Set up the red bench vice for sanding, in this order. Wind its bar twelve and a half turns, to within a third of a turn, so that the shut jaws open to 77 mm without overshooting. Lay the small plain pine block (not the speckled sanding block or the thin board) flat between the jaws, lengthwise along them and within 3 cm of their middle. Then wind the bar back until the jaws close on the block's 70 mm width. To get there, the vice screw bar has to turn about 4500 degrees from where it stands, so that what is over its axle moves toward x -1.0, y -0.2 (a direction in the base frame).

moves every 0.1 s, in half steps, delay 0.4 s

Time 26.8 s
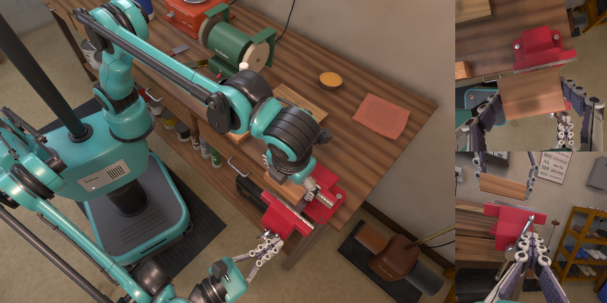C557 R524662292582501557557500418000e394622315 L535643324518597519571500429099e441581381

R547616451
R573572422 L502504498
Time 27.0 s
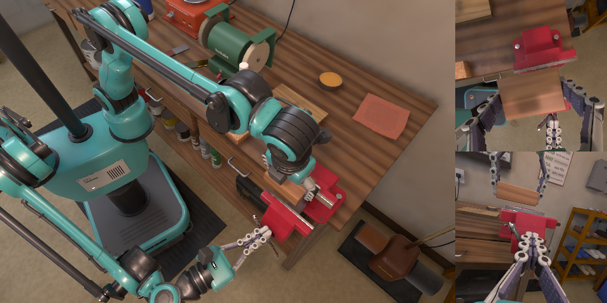C557 R518662298583500555555500417000e392613318 L535644324518597519571500429099e441581381

R578524414
R567484427 L498500502
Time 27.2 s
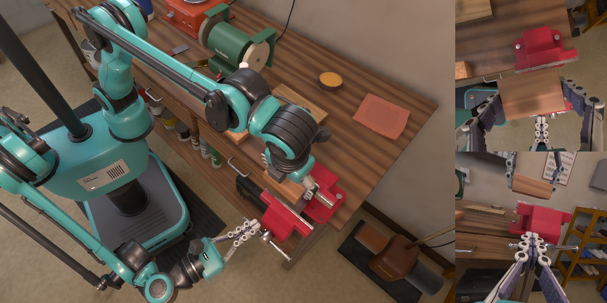C557 R513669303583498556556500417000e392615318 L535643325518597518571500429099e441581381

R549464443
R525466467
